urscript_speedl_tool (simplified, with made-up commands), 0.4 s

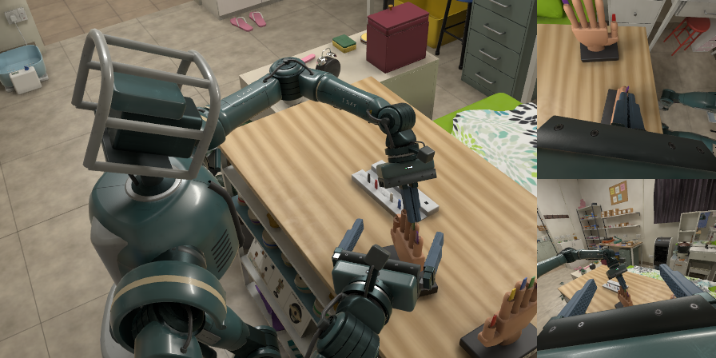R 130 637 575, 44 7 90, 89 -13 -43, 110. L 223 881 844, 12 81 -58, -98 1 -20, 1. Base. Camera 1878, -6 66 75, 100 10 0

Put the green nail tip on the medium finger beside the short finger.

right: speedl(in_tool([0.000, 0.000, 0.000, 0.00, 0.00, 0.00]), a=5)
right: rq_move(0)
left: speedl(in_tool([-0.008, 0.000, 0.010, 0.00, 0.00, 0.00]), a=5)
left: rq_move(222)
set_base([0.000, 0.000, 0.000])
